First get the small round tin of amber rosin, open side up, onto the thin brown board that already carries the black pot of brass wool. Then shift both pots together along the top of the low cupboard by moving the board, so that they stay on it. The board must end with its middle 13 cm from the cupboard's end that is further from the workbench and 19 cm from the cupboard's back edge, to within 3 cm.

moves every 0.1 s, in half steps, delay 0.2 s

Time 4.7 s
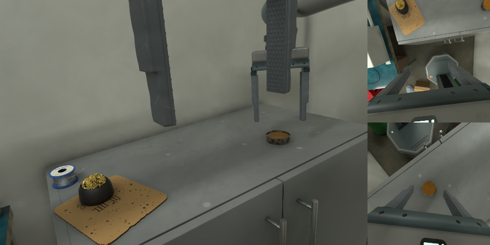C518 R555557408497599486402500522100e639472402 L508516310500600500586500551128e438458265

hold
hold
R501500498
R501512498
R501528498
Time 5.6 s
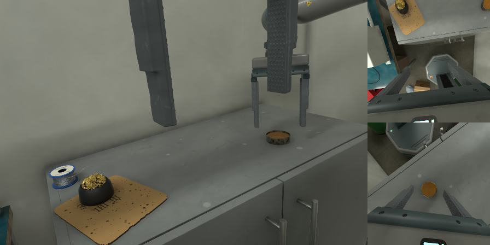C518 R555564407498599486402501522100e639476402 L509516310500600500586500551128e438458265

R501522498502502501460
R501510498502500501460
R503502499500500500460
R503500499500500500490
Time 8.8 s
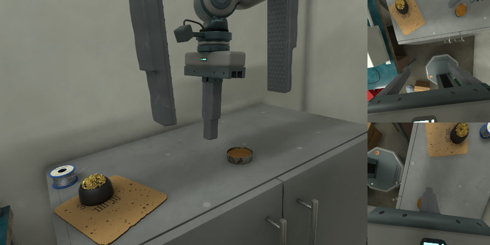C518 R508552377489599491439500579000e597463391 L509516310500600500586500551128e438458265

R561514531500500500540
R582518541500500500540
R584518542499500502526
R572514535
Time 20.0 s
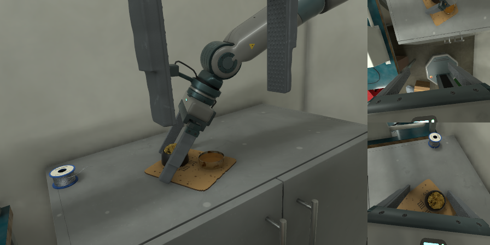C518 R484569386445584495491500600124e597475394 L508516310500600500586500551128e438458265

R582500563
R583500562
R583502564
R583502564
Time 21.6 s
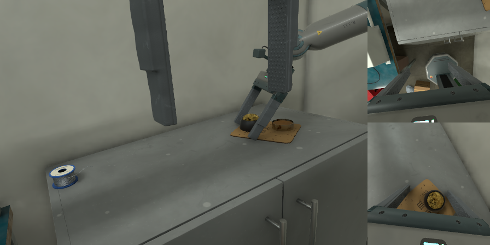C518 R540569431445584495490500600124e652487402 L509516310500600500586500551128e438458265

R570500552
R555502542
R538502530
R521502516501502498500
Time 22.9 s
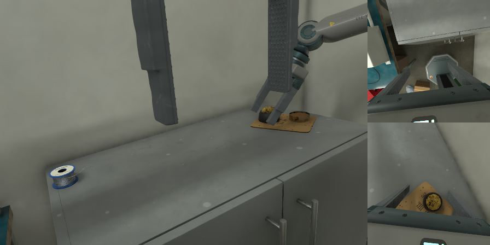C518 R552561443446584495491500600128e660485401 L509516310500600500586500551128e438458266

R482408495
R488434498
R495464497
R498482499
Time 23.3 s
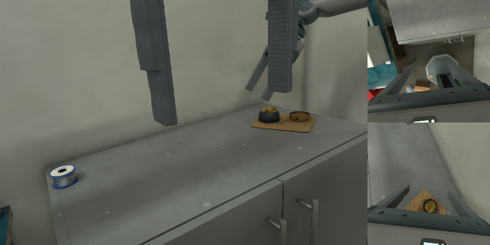C518 R549544442446584495491500600128e658477401 L509516310500600500586500551128e438458265

hold
hold
hold
hold
R499498497
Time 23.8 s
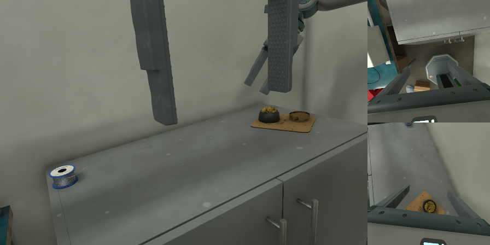C518 R549542442446584495491500600128e657476400 L509516310500600500586500551128e438458265

R497498496
hold
hold
hold
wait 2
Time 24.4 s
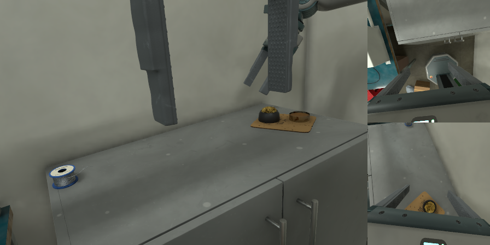C518 R548542442446584495491500600128e657476401 L509516310500600500586500551128e438458265

hold
hold
hold
hold
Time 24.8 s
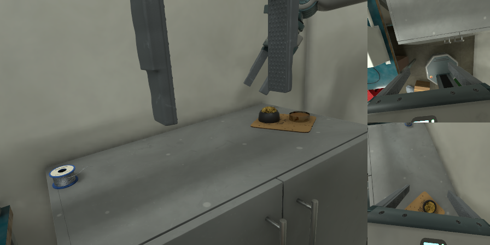C518 R548542442446584495491500600128e657476401 L509516310500600500586500551128e438458265

hold
hold
hold
hold
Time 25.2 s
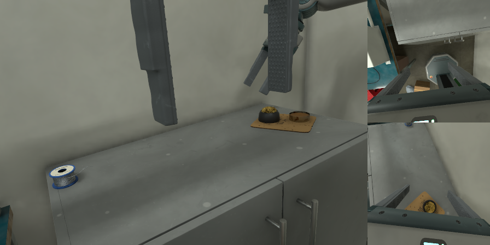C518 R548542442446584495491500600128e657476401 L509516310500600500586500551128e438458265

done
